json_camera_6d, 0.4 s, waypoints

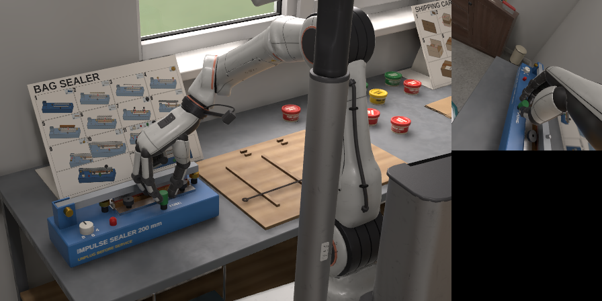R -141 93 1494, -2 91 42, -94 13 -33, 12, tips 20 48 176, 34 81 178, 8 82 178, -14 61 79, -31 59 72. Base. Camera 887, 1 -88 -47
{"arm": {"position": [-0.141, 0.093, 1.494], "rotation": [0.349, 0.398, -0.848, -0.937, 0.125, -0.326], "gripper": 0.012, "thumb": [0.020, 0.048, 0.176], "index": [0.034, 0.081, 0.178], "middle": [0.008, 0.082, 0.178], "ring": [-0.014, 0.061, 0.079], "little": [-0.031, 0.059, 0.072]}, "base": [0.000, 0.000, 0.000]}

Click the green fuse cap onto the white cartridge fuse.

{"arm": {"position": [-0.141, 0.096, 1.496], "rotation": [0.349, 0.399, -0.848, -0.937, 0.125, -0.326], "gripper": 0.000, "thumb": [0.020, 0.060, 0.173], "index": [0.032, 0.075, 0.176], "middle": [0.008, 0.078, 0.176], "ring": [-0.015, 0.061, 0.080], "little": [-0.031, 0.059, 0.072]}, "base": [0.000, 0.000, 0.000]}
